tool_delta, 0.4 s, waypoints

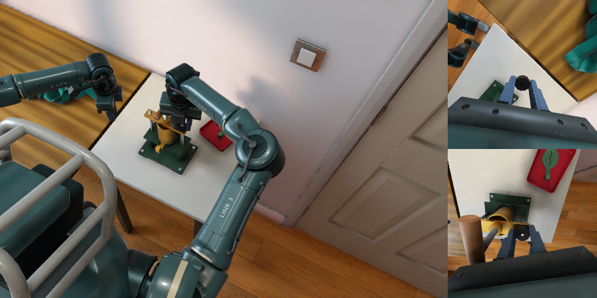R -41 936 606, 0 100 1, 99 0 -12, 28. L -265 1017 693, 0 100 0, -6 0 100, 28. Base. Camera 1138, 7 87 49, 100 -9 0

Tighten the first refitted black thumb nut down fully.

R497501501499499596472 L500499499500500500473 B500500500
